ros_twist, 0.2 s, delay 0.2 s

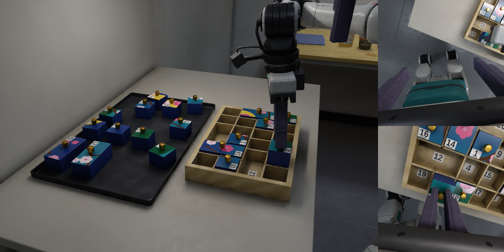R 299 -260 97, -11 4 -99, -33 -94 0, 13. L 301 -53 362, 0 0 -100, 0 -100 0, 128. Base. Camera 614 337 484, -16 -86 -48, -98 18 -1

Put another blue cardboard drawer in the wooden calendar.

right_twist: {linear: {x: 0.000, y: 0.000, z: -0.024}, angular: {x: 0.00, y: 0.00, z: 0.00}}
right_gripper: {position: 0.000}
left_twist: {linear: {x: 0.000, y: 0.000, z: 0.000}, angular: {x: 0.00, y: 0.00, z: 0.00}}
left_gripper: {position: 0.128}
cmd_vel: {linear: {x: 0.000, y: 0.000}, angular: {z: 0.00}}
